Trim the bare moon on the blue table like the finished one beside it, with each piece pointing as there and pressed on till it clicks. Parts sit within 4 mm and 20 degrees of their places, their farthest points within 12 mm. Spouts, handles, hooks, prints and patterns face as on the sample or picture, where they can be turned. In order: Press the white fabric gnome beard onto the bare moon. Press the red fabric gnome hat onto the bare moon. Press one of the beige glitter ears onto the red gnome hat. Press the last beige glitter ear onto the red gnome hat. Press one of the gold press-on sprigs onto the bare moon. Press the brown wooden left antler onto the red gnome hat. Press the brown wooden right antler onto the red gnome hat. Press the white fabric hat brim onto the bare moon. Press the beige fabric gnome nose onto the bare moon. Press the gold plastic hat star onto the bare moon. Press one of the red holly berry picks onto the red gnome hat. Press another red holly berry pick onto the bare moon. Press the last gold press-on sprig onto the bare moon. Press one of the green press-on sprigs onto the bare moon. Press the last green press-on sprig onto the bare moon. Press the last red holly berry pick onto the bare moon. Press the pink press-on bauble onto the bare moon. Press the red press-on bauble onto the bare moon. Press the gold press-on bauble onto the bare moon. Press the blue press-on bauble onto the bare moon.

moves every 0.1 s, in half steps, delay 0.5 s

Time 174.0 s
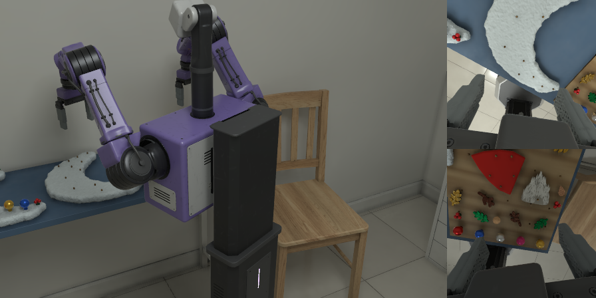C526 R474670698500600500566500575094e495584622 L382665632500600500566500575094e417592557

hold
R500494500 L500494500
R500482500e500482500 L500482500e500482500
R500464500e500464500 L500464500e500464500
R500446500e500448500 L500446500e500448500
R500434498e502442498 L502434498e502442498
R500434498e503442496 L502434500e502442498
R500440500e502444498 L500438500e500444500
R500446500e500446500 L500446500e500446500
R500448500e500446502 L498450500e500448500
R500456500e498448502 L500456500e498448502
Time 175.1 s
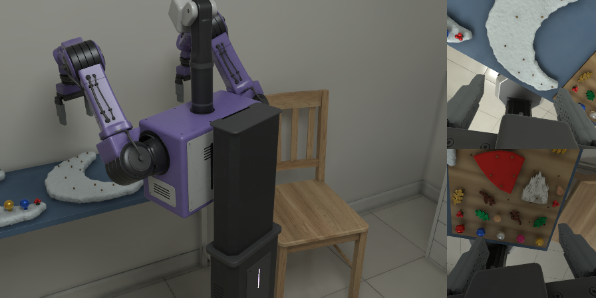C526 R474663698500600500566500575094e495577622 L382659632500600500566500575094e417585557

R500470500e495460503 L500470500e498460502
hold
hold
hold
hold
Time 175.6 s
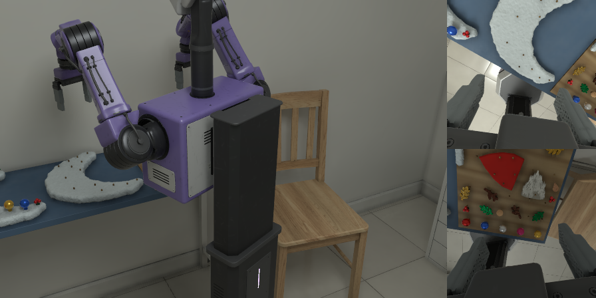C526 R474651698500600500566500575094e495565622 L382647632500600500566500575094e417573557

hold
hold
B495500500
B482500500
B466500499
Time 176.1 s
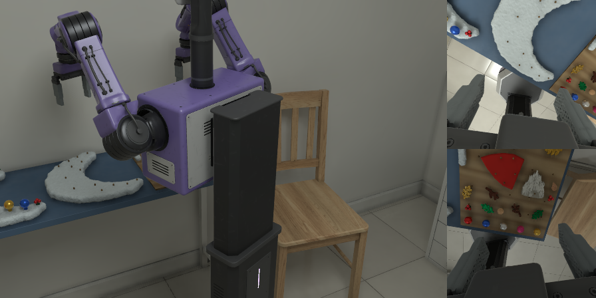C526 R474649698500600500566500575094e495563622 L382644632500600500566500575094e417571557

B452500499
B443500498
B439500498
B442500498
B450500499
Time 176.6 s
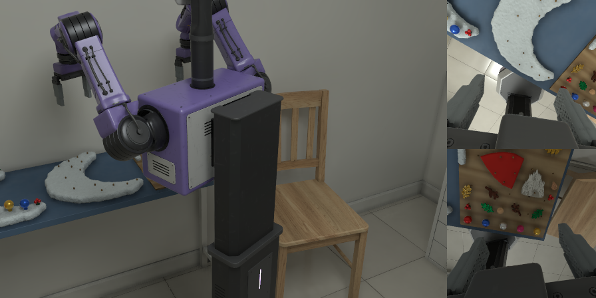C526 R476649696501600499566500575094e500563618 L384645630501600499566500575094e422571553

B463500499
B479500499
B493500497
B500500491
B501500480
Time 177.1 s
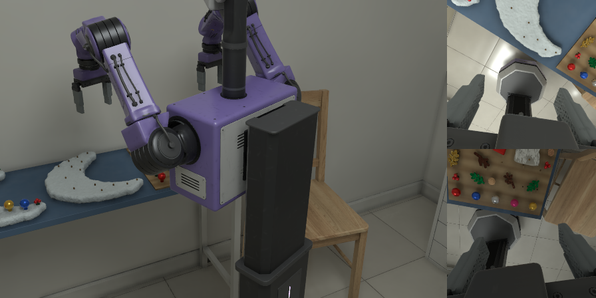C526 R500648676500600500566500575094e521563599 L408643610500600500566500575094e443571535

R502502502 B501500467
B500500456
L508496499 B500500446
B499500438
R502500502 L501500504 B500500430
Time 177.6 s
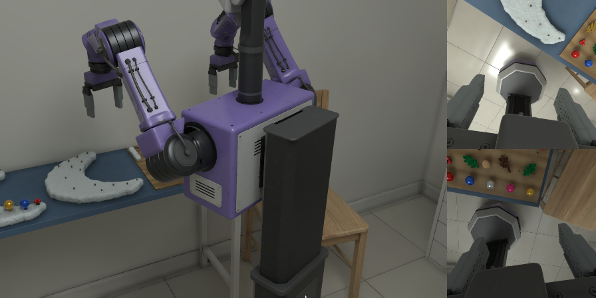C526 R507648672500600500567500574094e527563596 L414644608500600500567500574094e447571533

B500500425
B500500420
B500500416
B500500414
B500500414
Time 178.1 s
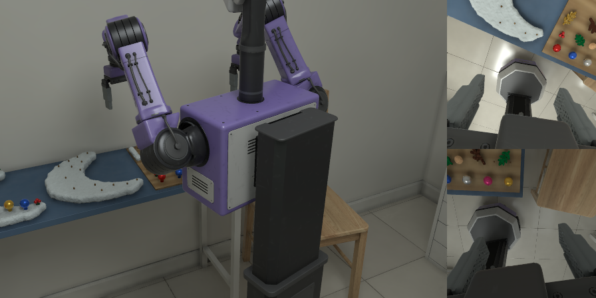C526 R533648674500600500579500561094e540563596 L430644627500600500579500561094e449571550

L500500500 B500500417
B500500420
B500500425
B500500430
L498500498 B500500438
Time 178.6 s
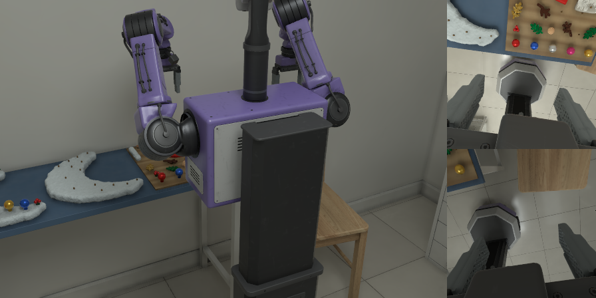C526 R574648668500600500593500536094e558563591 L462644653500600500593500536094e458571573

B500500447
L496500499 B500500457
R496498499 B500500468
L496500499 B500500479
R496500501 L496500499
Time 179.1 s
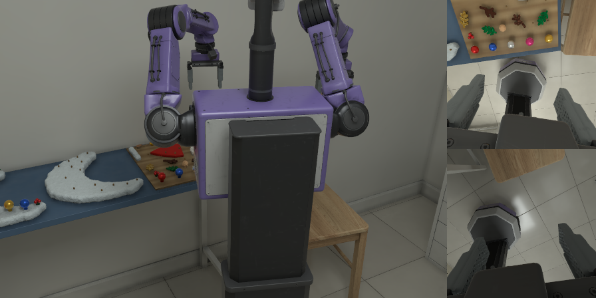C526 R608649652500600500600500509094e572563582 L497644667500600500600500509094e471571591

R496500501 B508500498
L496500499 B521500502
B538500502
B551500502
B558500502
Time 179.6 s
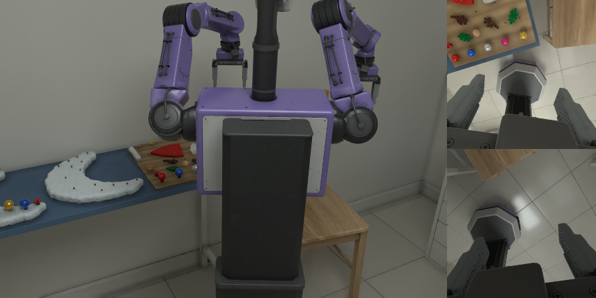C526 R622648641500600500600500497094e577563577 L513644670500600500600500497094e478571596

B558500503
B552500503
B541500502
B526500501
hold
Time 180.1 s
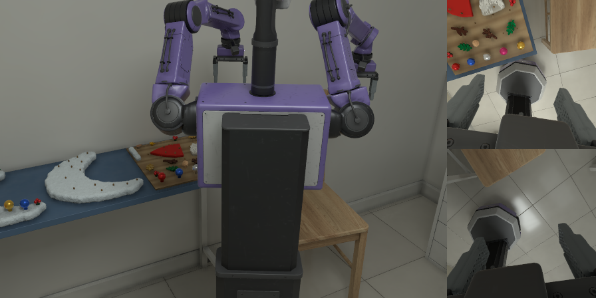C526 R622648657500600500600500497094e577563597 L513644686500600501600500497094e478570615

hold
hold
hold
hold
hold
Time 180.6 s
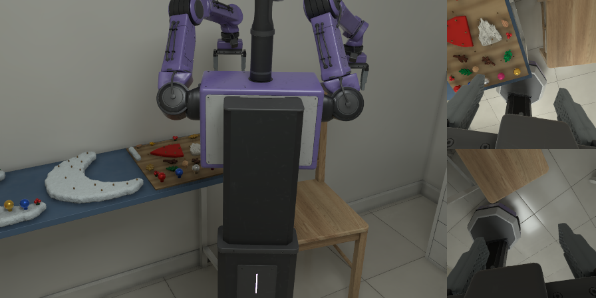C526 R622649680500600500600500498094e578563615 L512645708500600500600500498094e478571633

hold
hold
L497500493498500498500
L493504493495500495500e476506508
L489510494491500491500e461510514
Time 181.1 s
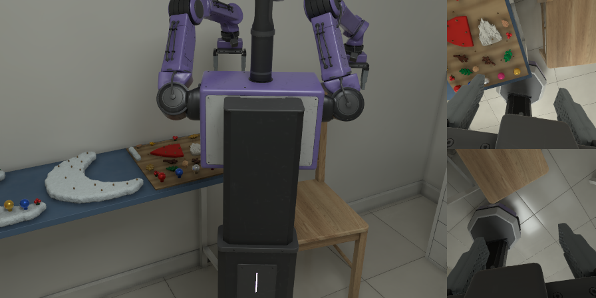C526 R622648679500600500600500498094e578563614 L512644707500600500600500498094e478570632

L485512494488500488500e448514520
L479512491486500486500e438518521
L474512486484500483500e428524523
L468512487485500481500e416532521
L459512488485498479500e406540520
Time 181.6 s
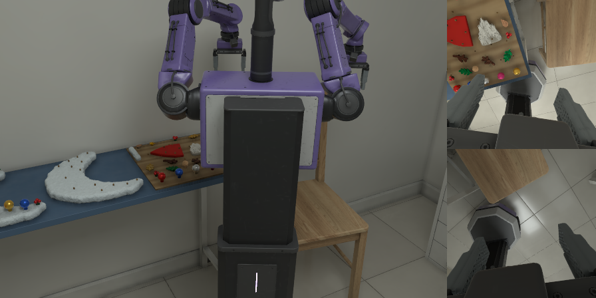C526 R622648679500600500600500498094e578563614 L512644706501600498600499498094e475571633

L449512492485496477500e396550516
L438512492486494476500e389558511
L424512494488492474500e382568504
L410512494490490474500e380576493
L393514496492486474500e377584481
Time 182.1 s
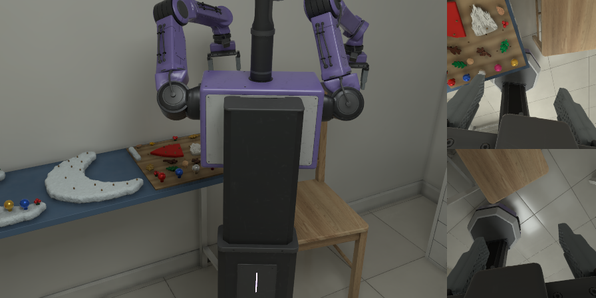C526 R622648679500600500600500498094e578562615 L507647704513599488599487499094e460576638

L377518495493482477500e377592469
L360522492495476479500e380596453
L340528485497472483500e386596436
L322532476498466488500e395596421
L307538464499462492500e404594404
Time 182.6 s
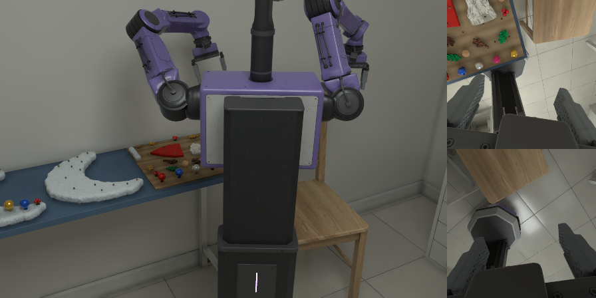C526 R622649679500600500600500498094e578563614 L493649703531593481595470506094e435590638

L295542450501458496500e414590388
L286544432500454502500e428580378
L281544413499450508500e440572367
L280542393496448514500e457560360
L283536371495446517500e471550358
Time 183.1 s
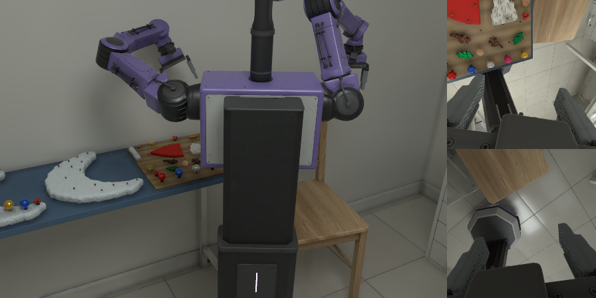C526 R622649679500600500600500498094e578563615 L461655700546587486587458524094e412610625

Re500500500 L290528352493446521500e484536356
L303520336490446525500e496524356
L317510324488448528500e509514362
L336498319485450530500e518502371
L356486318483452530500e524496384
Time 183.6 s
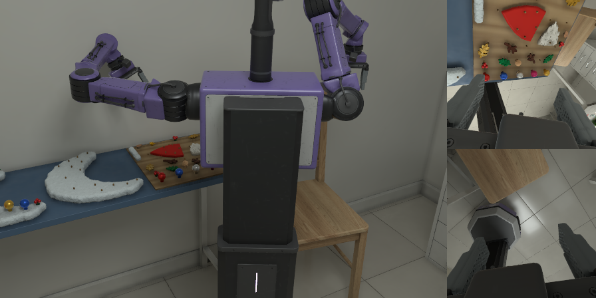C526 R622648679500600500600500498094e578563615 L416664685546589502575460553094e399625597

L376478321484456528500e528488395
L397472330484460526500e531486408
L417466345484464524500e535478420
L436466363484468522500e533480432
L451466385487474520500
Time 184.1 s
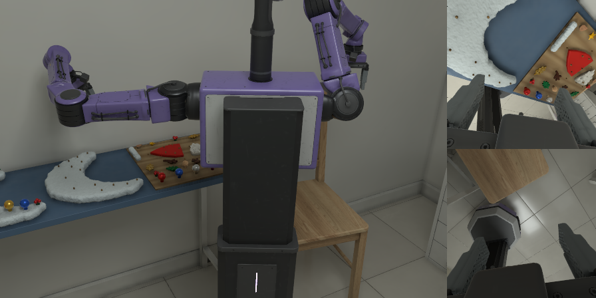C526 R622648679500600500600500498094e578562615 L376667650527596510555476580094e401628569

L466470408490480515500
L476476434492484511500
L484486457495490507500
hold
hold
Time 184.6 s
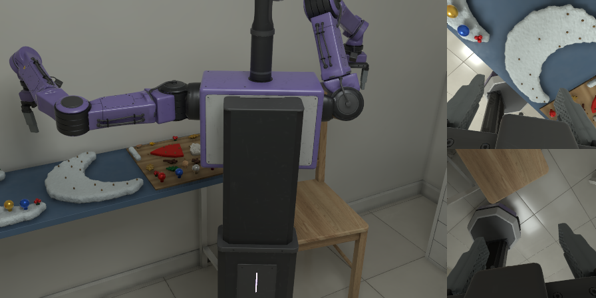C526 R622648679500600500600500498094e578563614 L357661616507600504533494594094e407625552

hold
hold
L520496515500514500500
L540492532500530502500
L566488557502558502500
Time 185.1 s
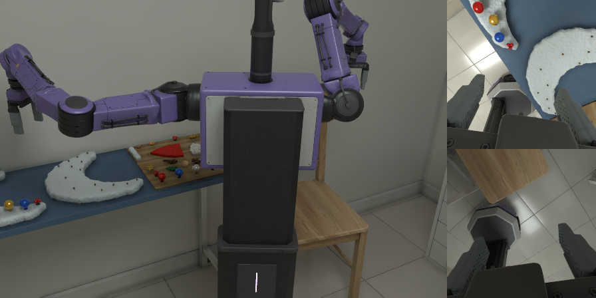C526 R622648679500600500600500498094e578563614 L352657605500600500525500597094e410623548

L580484571503582505500e495520505
L587484576503600505500e490528511
L585484576505606505500e489532517
L582488571506608503500e486532524
L578488569506608503500
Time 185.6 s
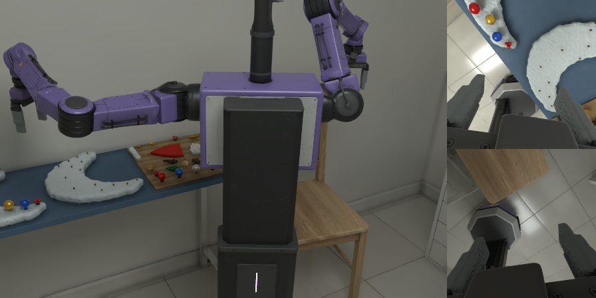C526 R622648679500600500600500498094e578563614 L357656609499600500538500593094e410623547

L577488565506610501500
L575490564506610501500
L577490565506608499500
L577490567506608499500e481524546
L581490567507608497500
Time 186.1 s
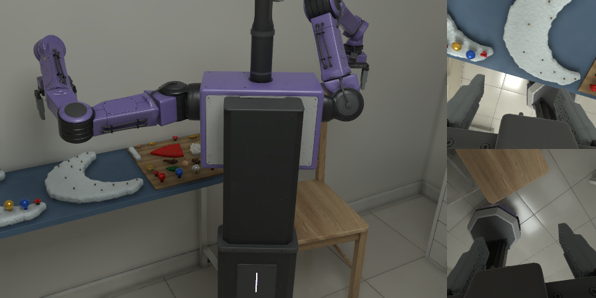C526 R622648679500600500600500498094e578563614 L375653624497600505591500542094e408629551

L586490570507608497500
L595494577507606495500
L601496580505600495500
L590504573505576497500
L572510558502546498500
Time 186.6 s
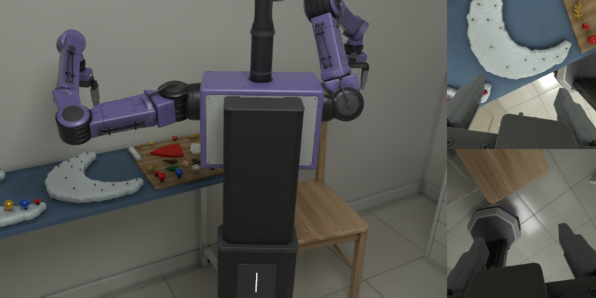C526 R622648679500600500600500498094e578562615 L391651638503599509594500465094e404634559

L543512535502520498500
hold
hold
hold
hold
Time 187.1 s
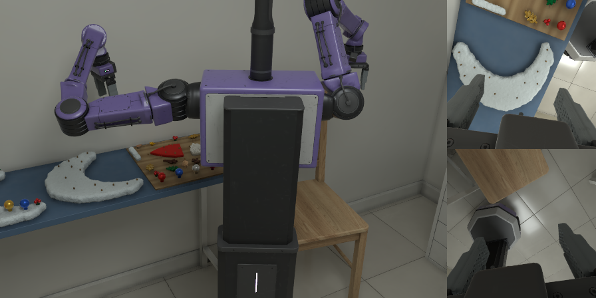C526 R622649679500600500600500498094e578562615 L410651653512599507554500416094e400633573

hold
L516514513500506500500
L534530528500514502500
L563556548498530502500
L585576566497546504500
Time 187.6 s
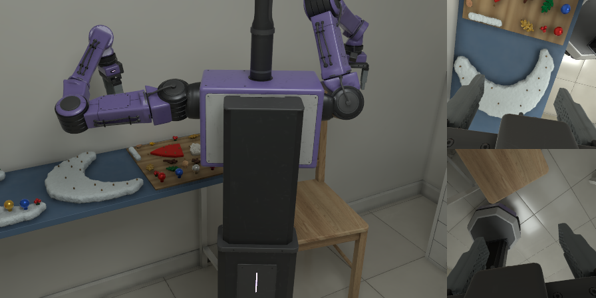C526 R622648679500600500600500498094e578562615 L412651655512599508552500414094e400633575

L601590578497562506500
L607598583499572506500
L608600584501582506500
L608600584503588507500e517458626
L608600586503592507500e530468636
L608602586505592507500e545476643
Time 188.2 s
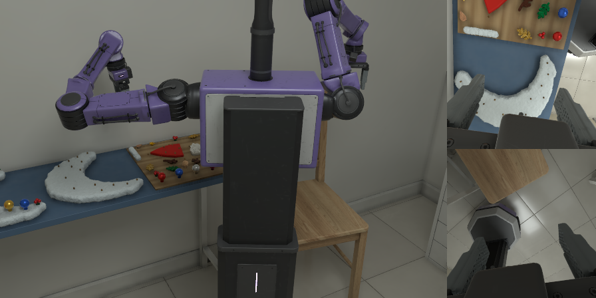C526 R622648679500600500600500498094e578562615 L422661663512599504536499407094e399630584

L610604588505592507500e557488642
L610604588507590507500e570498638
L608604586507586505500e581516632
L608606586507578505500e587536621
L605606583506568503500e596544610
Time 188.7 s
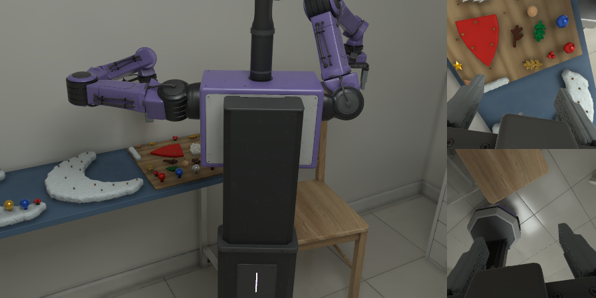C526 R622648679500600500600500498094e578563614 L445681680507600497477499403094e403622611

L601604580506556501500e600552597
L583592565506538501500e588548572
L561572548e566546547
L534544526504508499500e537532524
L515522510502502498500e515516508
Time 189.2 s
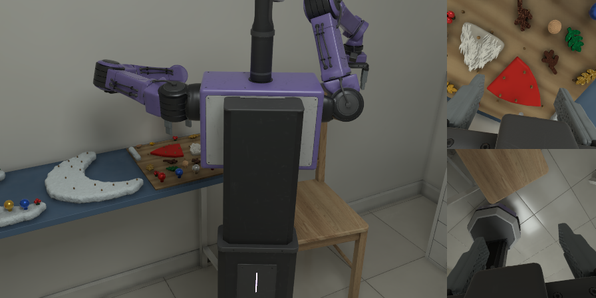C526 R622648679500600500600500498094e578562614 L467703698501600498425499434094e420625638

hold
hold
hold
L502500500
L500508500
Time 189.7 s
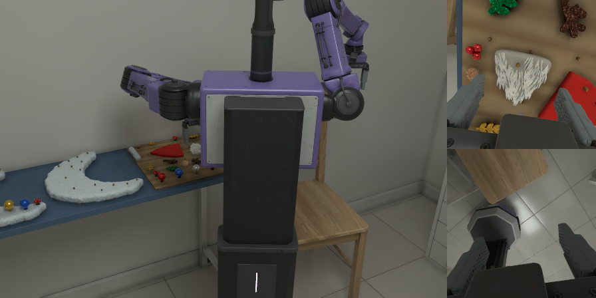C526 R622649679500600500600500498094e578563614 L481719709500600500412499452094e433633648

L498520498500502500500
L497536495
L498544498
L500542498500502500500
L500532500
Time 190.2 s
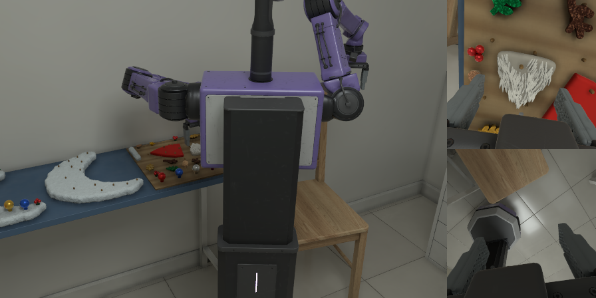C526 R622648679500600500600500498094e578563614 L481719709500600500412500452094e433633648

L500520500
hold
hold
hold
L500500500500500500460
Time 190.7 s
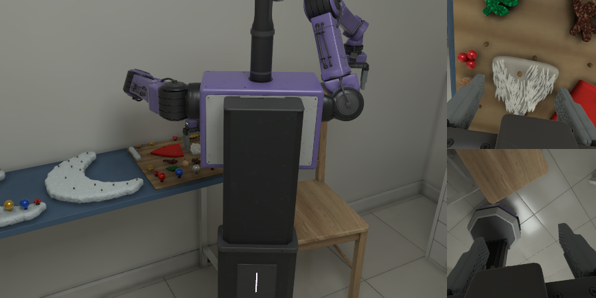C526 R622648679500600500600500498094e578563614 L481727709500600500412500453094e435636649

L500500500500500500460
L500500500500500500460
L500500498500500500490
L500500498500500500490
L500500498500500500490
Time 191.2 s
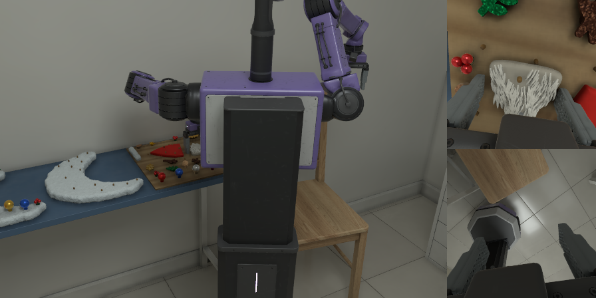C526 R622648679500600500600500498094e578563614 L481729709500600500411500453094e435637649

L500500500
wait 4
L500476500
L493452495500496500500
L464438470500478500500e448464470
L427442438500454500500e416462442
L394456411500428500500e390466410
L380470398500412500500
